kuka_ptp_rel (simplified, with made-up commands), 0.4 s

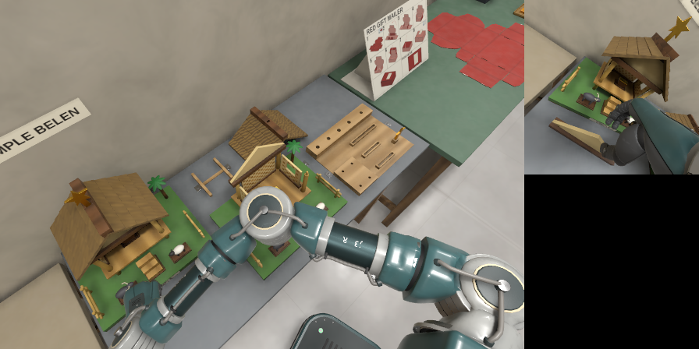R joints 85 -5 -103 72 53 -87 108, 584 151 127, 0 -1 -100, 91 -42 0, 32, tips 15 23 125, 24 70 126, 6 71 126, -9 40 66, -21 39 60. Torso joints 740. Base. Camera 291 56 897, 29 -42 -86, -84 -54 -2

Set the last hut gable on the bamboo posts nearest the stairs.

PTP_REL {A1 -2.64, A2 -0.59, A3 1.41, A4 -1.67, A5 -2.47, A6 -0.47, A7 -1.04}
GRIP(32.2)
SET_torso({t1 -1.1})
